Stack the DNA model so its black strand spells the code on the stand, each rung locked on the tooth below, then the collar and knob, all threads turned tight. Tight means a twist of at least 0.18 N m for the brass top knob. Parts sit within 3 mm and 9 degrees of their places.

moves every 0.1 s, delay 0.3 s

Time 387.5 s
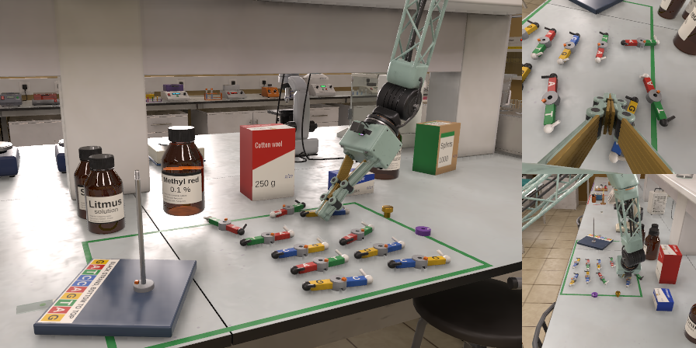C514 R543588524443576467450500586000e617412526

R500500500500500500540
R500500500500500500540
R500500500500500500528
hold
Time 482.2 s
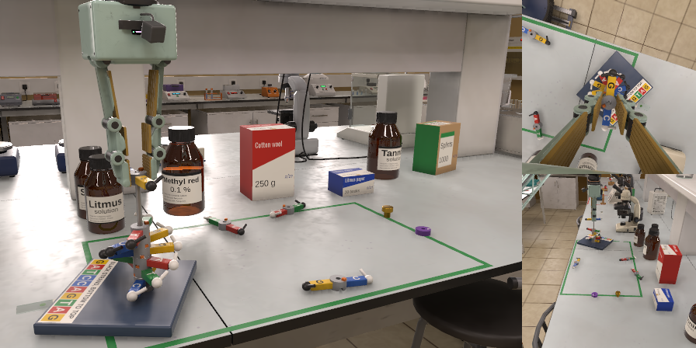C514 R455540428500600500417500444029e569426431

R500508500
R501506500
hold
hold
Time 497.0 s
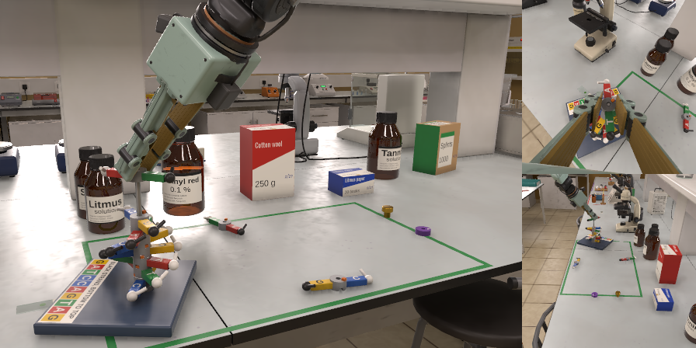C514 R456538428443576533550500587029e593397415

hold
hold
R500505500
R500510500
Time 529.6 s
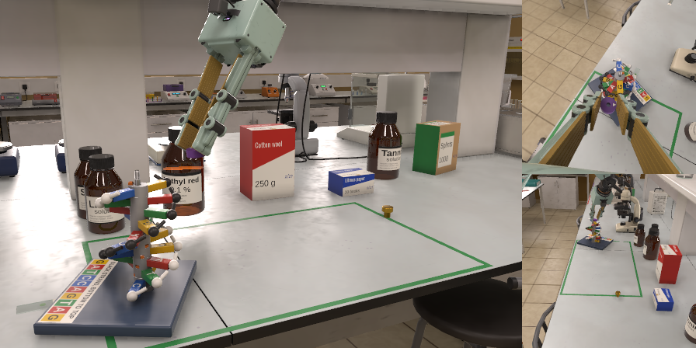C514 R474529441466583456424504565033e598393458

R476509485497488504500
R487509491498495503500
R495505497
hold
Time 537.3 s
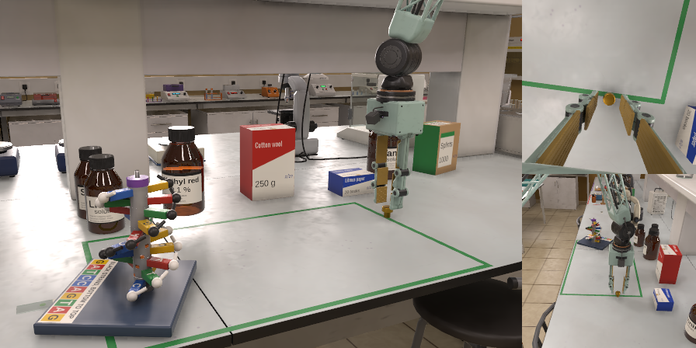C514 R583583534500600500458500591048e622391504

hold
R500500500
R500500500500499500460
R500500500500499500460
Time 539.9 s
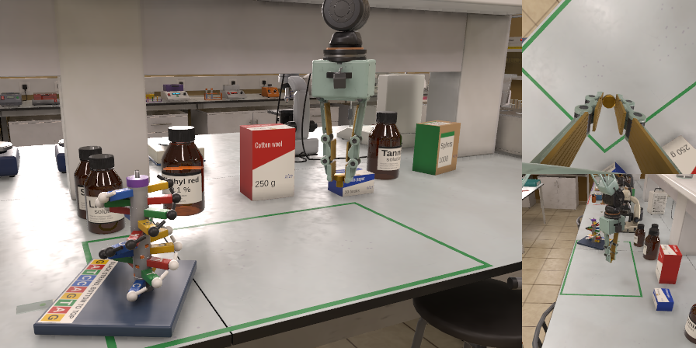C514 R545558504501600501407501536027e615383475

R451481460498473501500
R452480460498472501500
R451481461498472501500
R451482461498472501500
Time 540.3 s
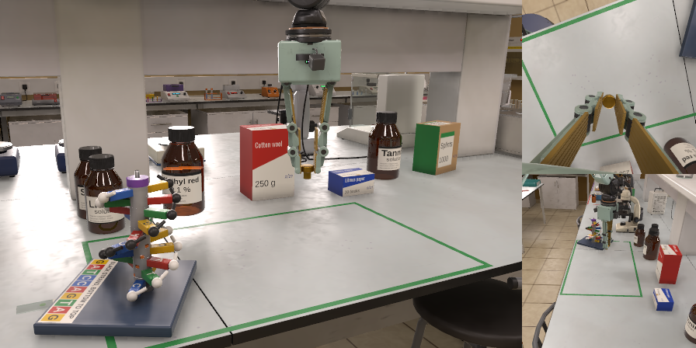C514 R525549487502600501400502497027e608385464

R451482460498473502500
R452482460499473502500
R452483460499473502500
R451483460499472501500
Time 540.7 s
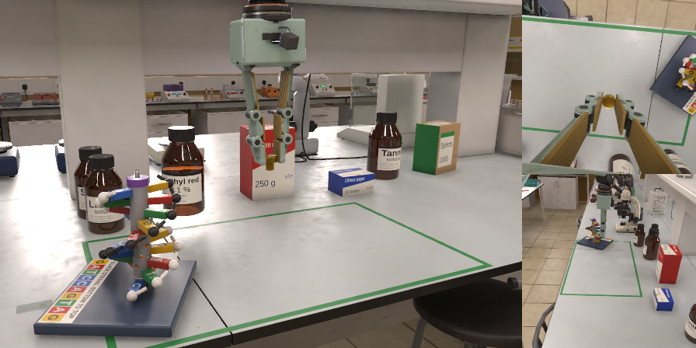C514 R505541471503600500410503458027e600390455

R451484459499472501500
R451485459498473502500
R451486459498473502500
R452488460498474503500
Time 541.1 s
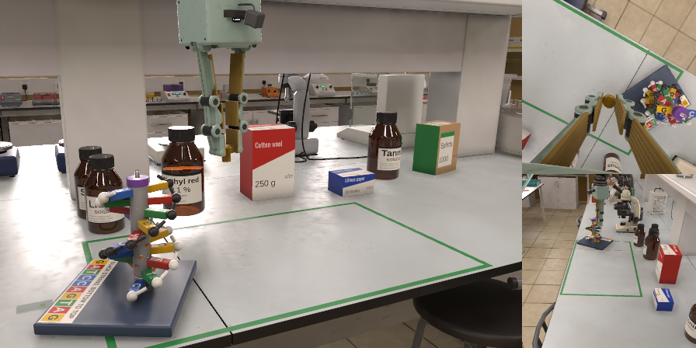C514 R485533454503600501433503426027e591398446

R456493463499477503500
R462499468499482503500
R472505477499488503500
R482508486499494502500
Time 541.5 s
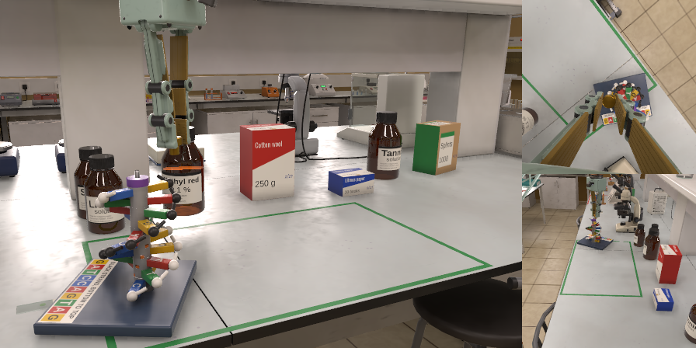C514 R465527437503600500466501406027e579411437

R492506495
R497503499499499501500
hold
hold
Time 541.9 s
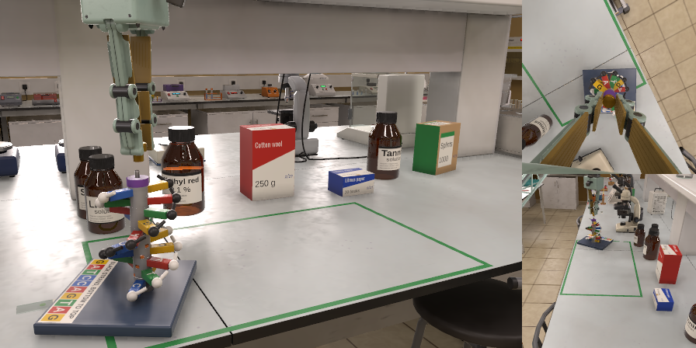C514 R455528428501600501481501402027e571423431

R499504500
R499508500
R499510500500500501500
R500508500
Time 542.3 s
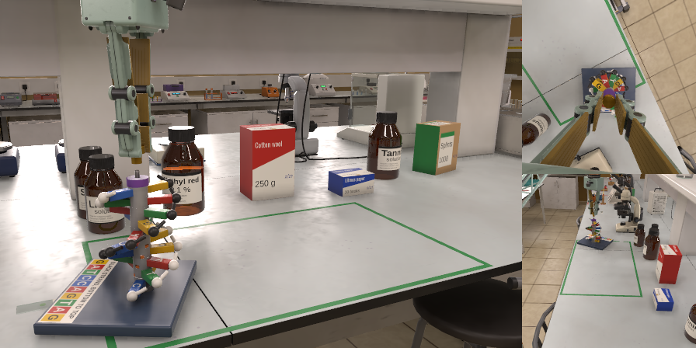C514 R455529428500600500481500402027e571423431

R501507500
R500509500500503500500
R500506500500517500500
R500503500500533500500
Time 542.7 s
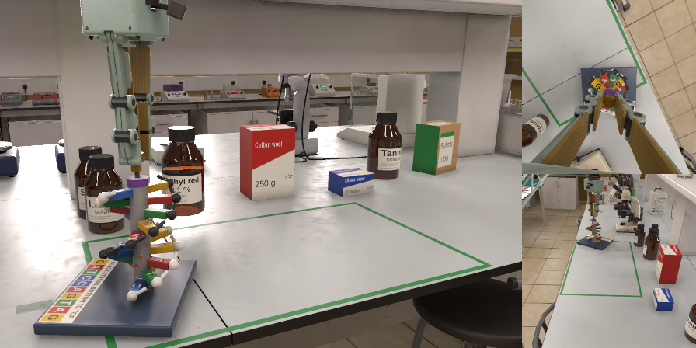C514 R455532428499600500481500402027e571424431

R500503500500541500500
R499503500499543500500
R500503500499543500500
R500503500500543500500
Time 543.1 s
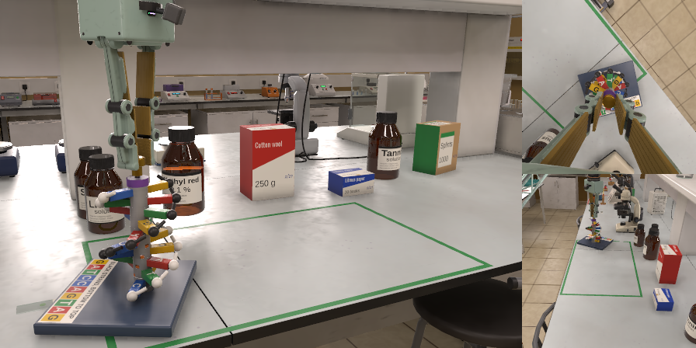C514 R455533428499600500452500412027e571424431

R500503500500542500500
R500503500500542500500
R499502500499543500500
R499502500499543499500
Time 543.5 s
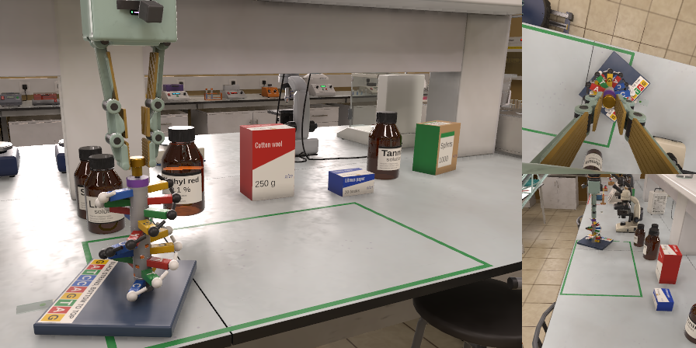C514 R455533428499600500410499456027e571424431

R500502500500543499500
R500502500500543500500
R500502499500543500500
R500502500500542500500
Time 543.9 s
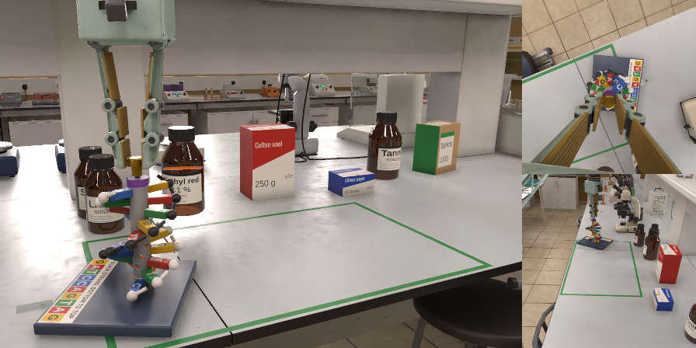C514 R455533428500600499401500516027e570424431

R500502500500542500500
R500502500500543500500
R500502500499543500500
R500502500499542500500
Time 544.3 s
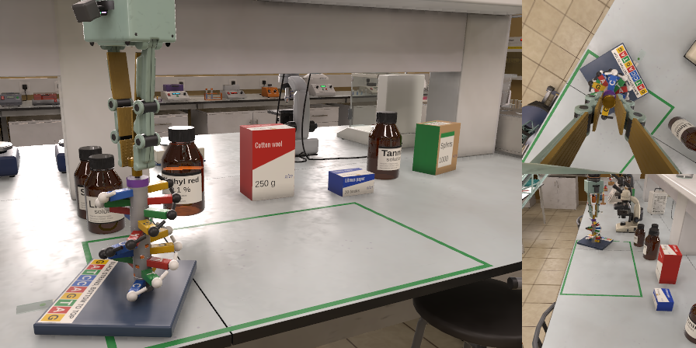C514 R455534428499600500428500570027e571424431

R500502500500542500500
R500502499500543499500
R500502499500543499500
R500502500499542500500
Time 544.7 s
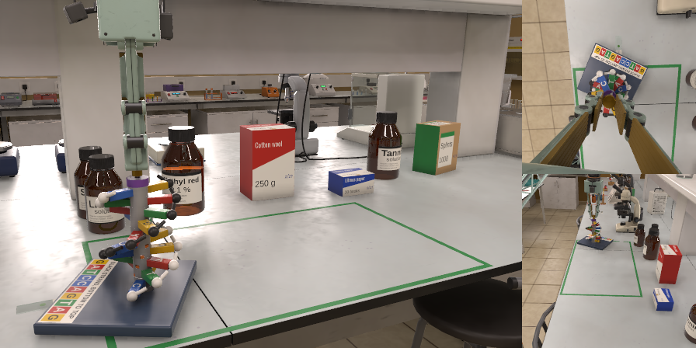C514 R455534428499600500482500598027e571423431

R500502500500542501500
R500502500500543500500
R500502499499543499500
R500502500499542500500
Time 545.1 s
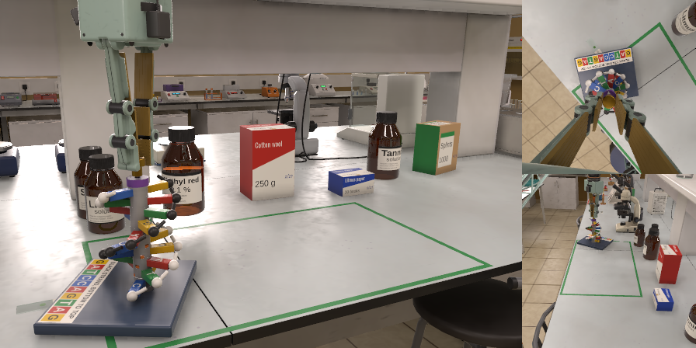C514 R455534428499600500542500591027e570424431

R500502500500542500500
R500502500500542500500
R500502499500542500500
R500502499499543500500
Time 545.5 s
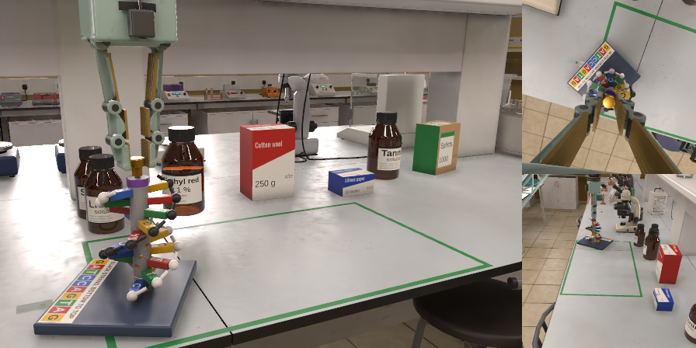C514 R455534428499600500587501550027e570424431

R500501499500543500500
R500501500499542500500
R500501500500542500500
R500501500500542500500
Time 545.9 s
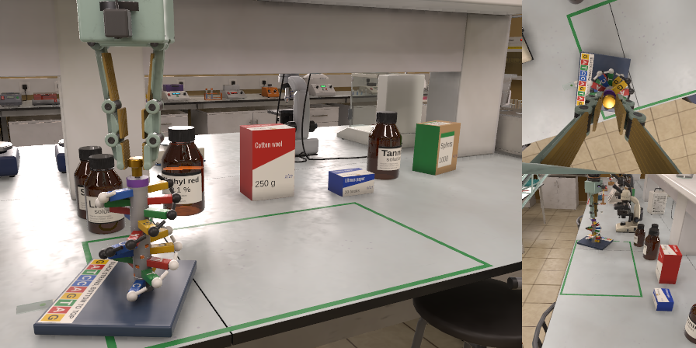C514 R455534428500600500600500490026e570424431

R500501499500542500500
R500501499499542500500
R500501500499542500500
R500501500500537500500
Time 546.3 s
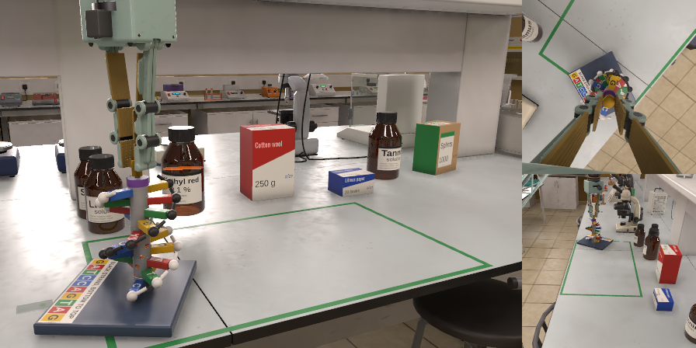C514 R455534428500600500576500435026e570424431

R500501500500522500500
hold
hold
R499501499500500500510
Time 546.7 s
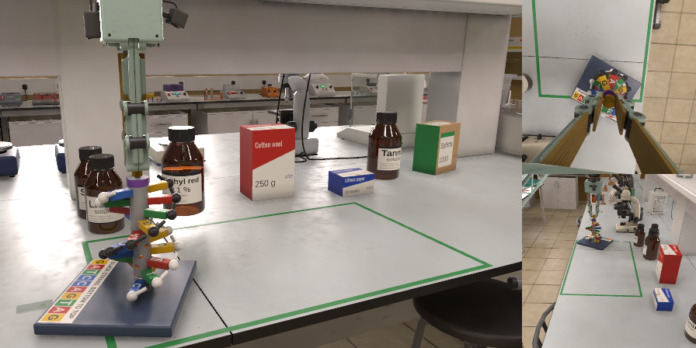C514 R455534428499600500530500405026e571424431

hold
hold
R500501500
R500500500500499500500
R500499500500487500500
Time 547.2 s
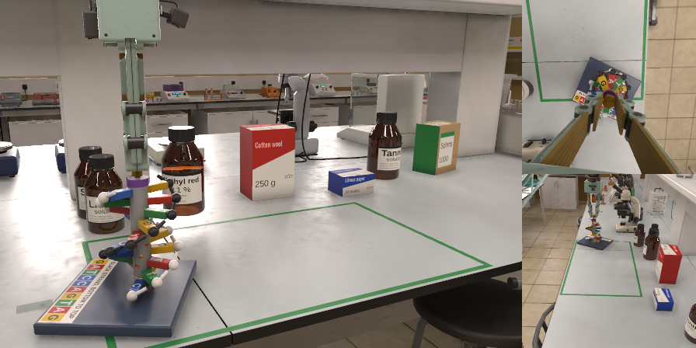C514 R455534428499600500527500404027e570424431

R500500500500471500500
R500500500500461500500
R500499500500458500500
R500500500500458500500
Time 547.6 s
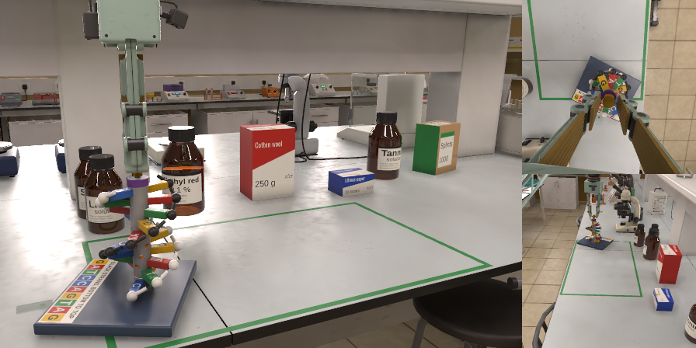C514 R455534428499600500534500406037e570424431

R500500500500458500500
R500500501500458500500
R500500500500458500500
R500500500500458500500
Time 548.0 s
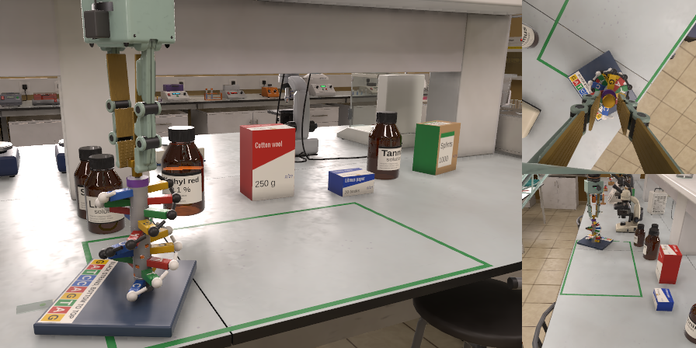C514 R455534428499600500580500440037e570424431

R500500500500458500500
R500500500500458500500
R500500500500458500500
R500500500500458500500
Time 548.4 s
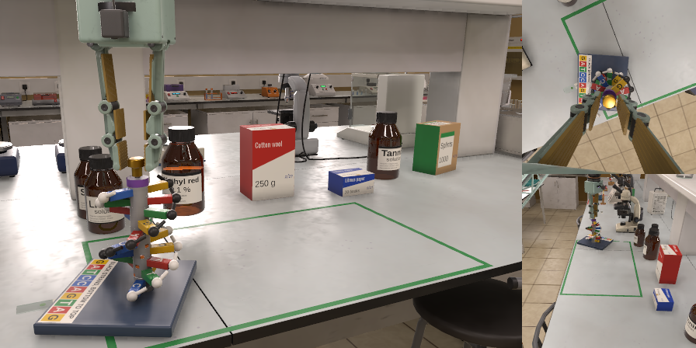C514 R455534428500600499600500497037e570424431

R500500500501458500500
R500500500501458500500
R500500500500458500500
R500500500500459500500
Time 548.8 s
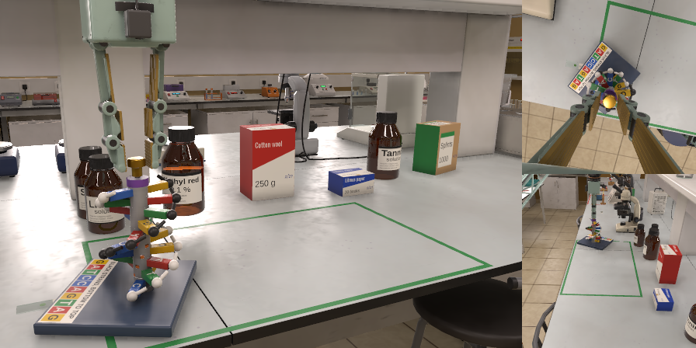C514 R455534428500600499583501556037e570424431

R500500500500459500500
R500500499500458500500
R500500500500458500500
R500500500500458500500
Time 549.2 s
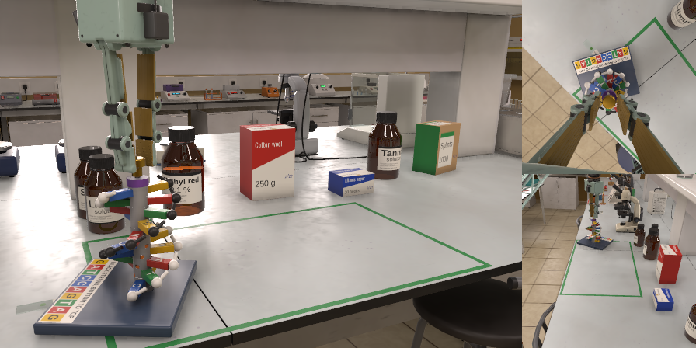C514 R455534428500600500536500593037e570424431

R500500500500458500500
R500500500500458500500
R500500500500458500500
R500500500500458500500
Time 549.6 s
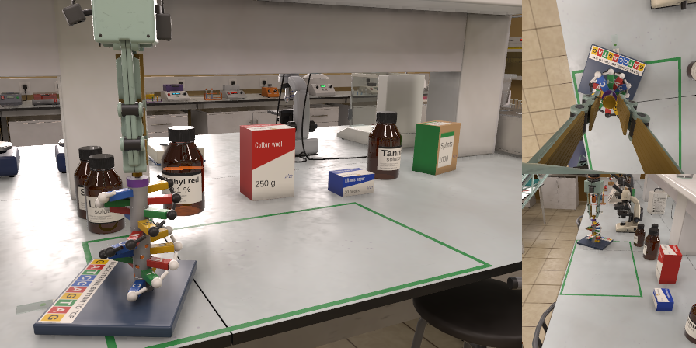C514 R455534428500600500476500597037e570424431

R500500500500459500500
R500501500500459500500
R500500500500458500500
R500500500500458500500
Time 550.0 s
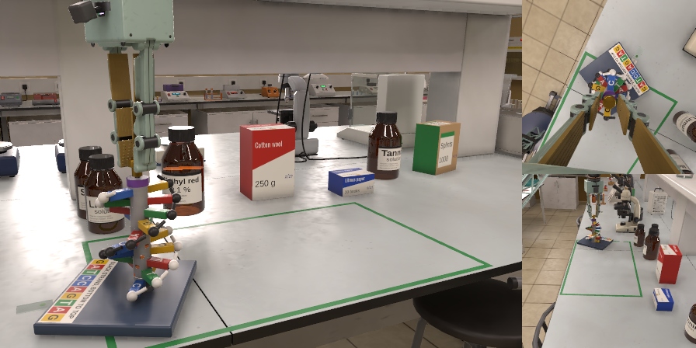C514 R455534428500600500424500565037e570424431

R500500500500458500500
R500500500500458501500
R500500500500459501476
R500500500500472500500
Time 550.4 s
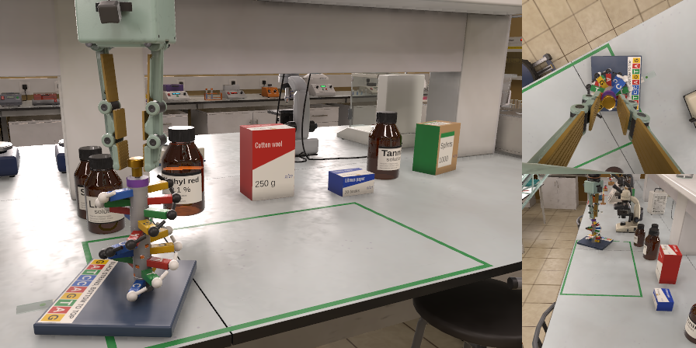C514 R455534428500600500401500510037e570424431

R500500500500488500500
hold
hold
hold
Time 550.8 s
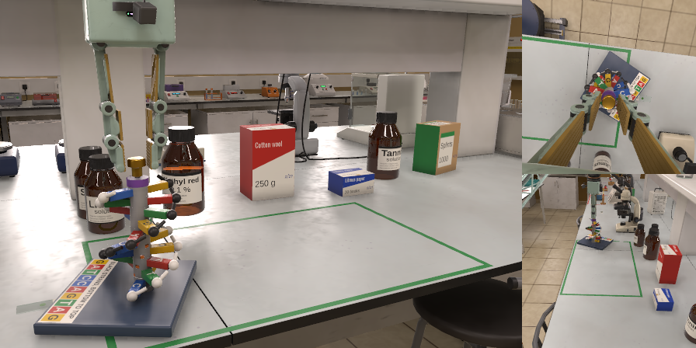C514 R455534428499600500410499457036e570424431

R499500500500502500500
R499500500500514500500
R499500500500530500500
R500500500500540500500
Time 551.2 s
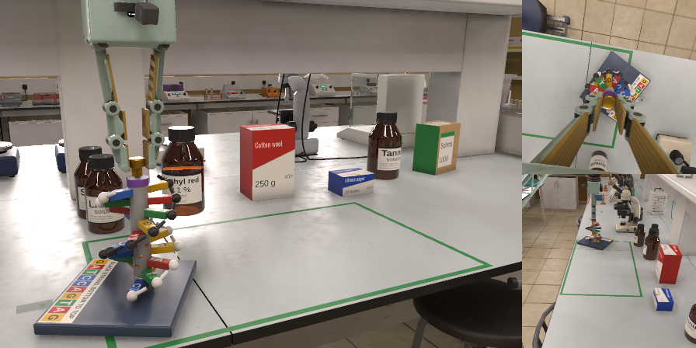C514 R455534428500600500410499456026e570424431

R500500500500542500500
R500500500500542500500
R500500500500542500500
R500500500500542500500
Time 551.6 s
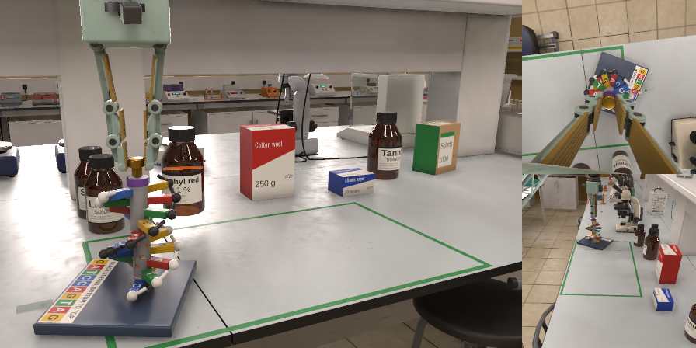C514 R455534428500600500401500490026e570424431

R500500500500542500500
R500500500500542500500
R500500500500542500500
R500500500500542500500
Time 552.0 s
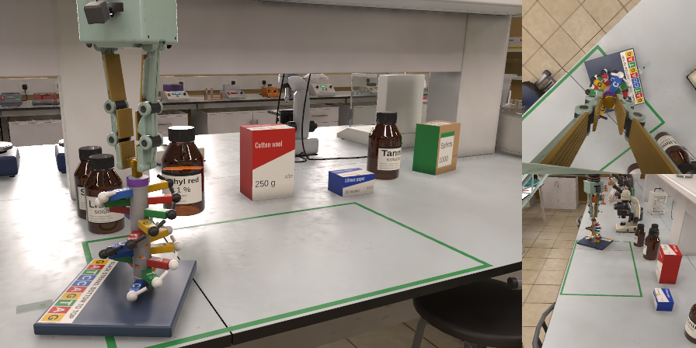C514 R455534428500600500413500549026e570424431

R500500500500542500500
R500500500500542500500
R500500500500542500500
R500500500500542500500
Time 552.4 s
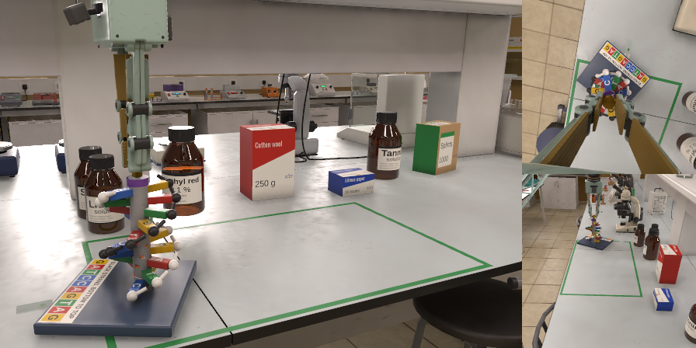C514 R455534428500600500457500590026e570424431

R500500500500542500500
R500500500500542500500
R500500499500542500500
R500500499500542500500
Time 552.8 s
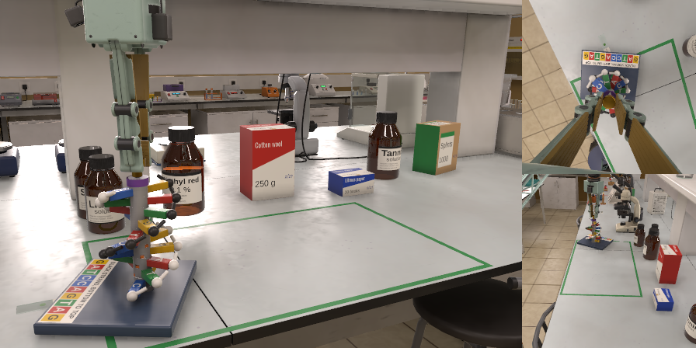C514 R455534428500600500517500599026e570424431

R500500499500542500500
R500500500500542500500
R500500500500542500500
R500500499500542500500
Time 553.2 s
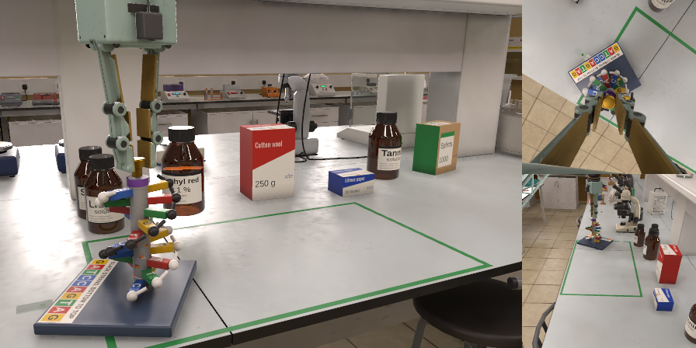C514 R455534428500600500571500571026e570424431

R500500499500542500500
R500500499499541500500
R500500499499541500500
R500500499500542500500
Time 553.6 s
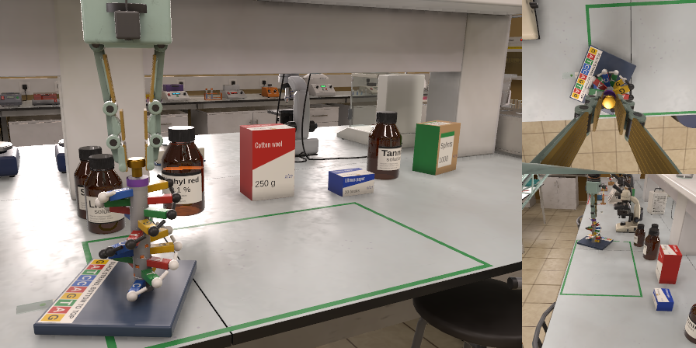C514 R455534428500600500599500517026e570424431

R500500499500542500500
R500500499500542500500
R499500499500542501500
R499500499500542500500
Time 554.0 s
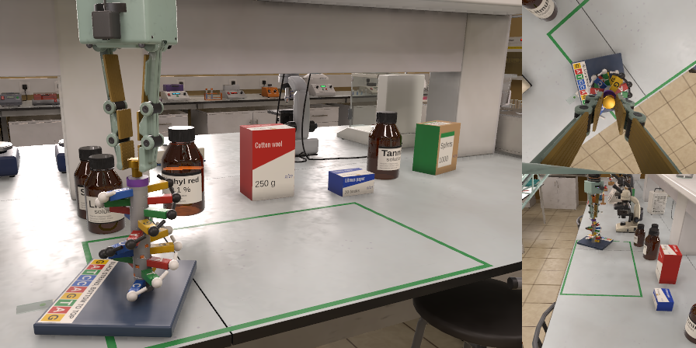C514 R455534428500600500591500458026e570424431

R499500499500540500500
R499500499500527501500
hold
hold
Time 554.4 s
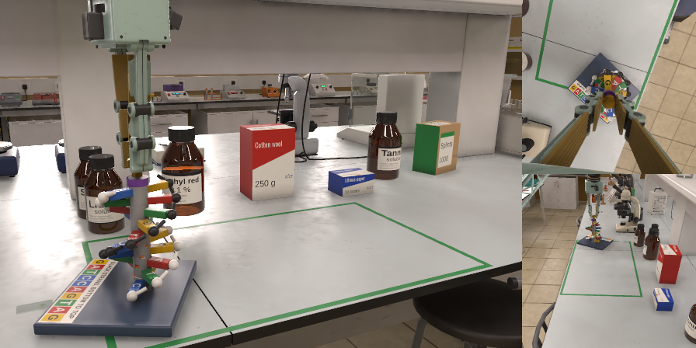C514 R455534428500600500550500413026e570425431

hold
R499500500500500500510
hold
hold
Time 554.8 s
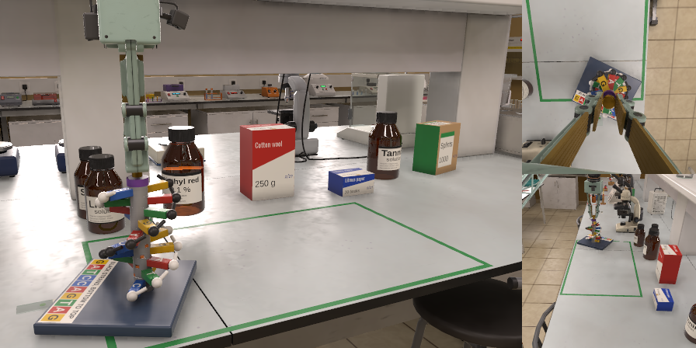C514 R455534428500600500528500404026e570424431

hold
hold
hold
R500500500500492500500
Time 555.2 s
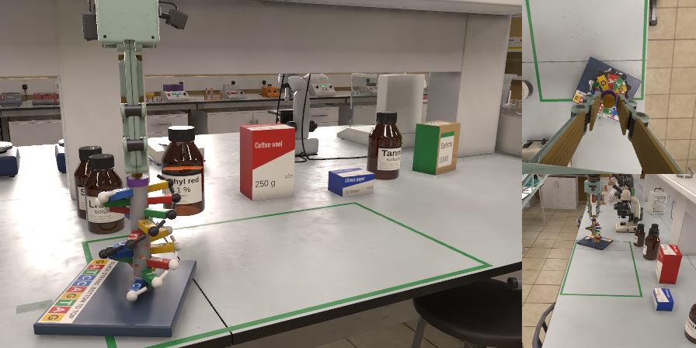C514 R455534428500600500527500404037e570424431

R500500500500476500500
R500500500500463500500
R500499500500458500500
R500499500500458500500
R500500500500458500500
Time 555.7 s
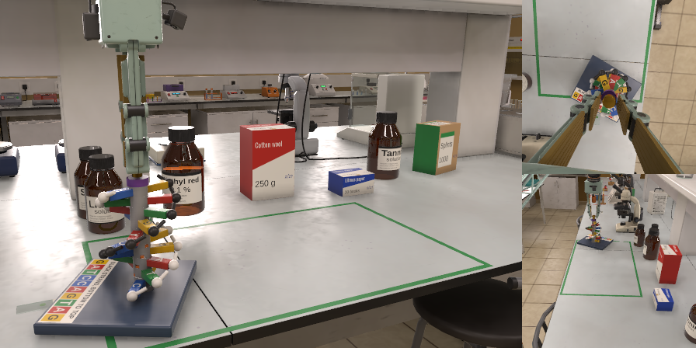C514 R454534428500600500541500409037e570424431

R500500500500458500500
R500500500500458500500
R501500500500458500500
R500500500500458500500
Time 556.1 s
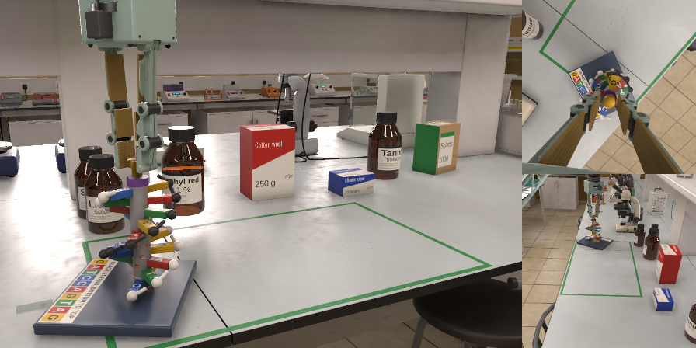C514 R455534428500600500586500449037e570424431

R500500500500458500500
R500500500500458500500
R500500500500458500500
R500500500500458500500
